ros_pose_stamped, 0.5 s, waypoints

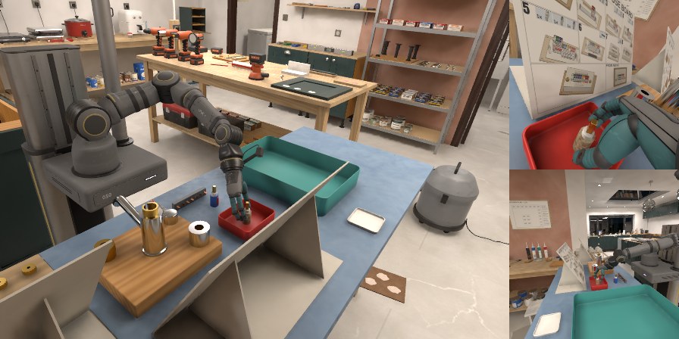R 557 145 43, 36 16 -92, 42 -91 0, 45, tips 12 11 105, 19 68 105, 6 68 105. Base. Camera 991 -430 560, -52 72 -47, 79 61 6
pose: {position: {x: 0.5570, y: 0.1450, z: 0.0433}, orientation: {x: -0.957, y: -0.208, z: -0.196, w: 0.041}}
gripper: {position: 0.0448}
thumb: {thumb_x: 0.0122, thumb_y: 0.0107, thumb_z: 0.1046}
index: {index_x: 0.0192, index_y: 0.0679, index_z: 0.1054}
middle: {middle_x: 0.0060, middle_y: 0.0682, middle_z: 0.1052}
base: {forward: 0.0000, left: 0.0000, turn_left: 0.000}

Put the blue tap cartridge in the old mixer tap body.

pose: {position: {x: 0.5570, y: 0.1447, z: 0.0590}, orientation: {x: -0.957, y: -0.208, z: -0.196, w: 0.041}}
gripper: {position: 0.0491}
thumb: {thumb_x: 0.0123, thumb_y: 0.0083, thumb_z: 0.1048}
index: {index_x: 0.0203, index_y: 0.0705, index_z: 0.1054}
middle: {middle_x: 0.0052, middle_y: 0.0706, middle_z: 0.1054}
base: {forward: 0.0000, left: 0.0001, turn_left: 0.000}
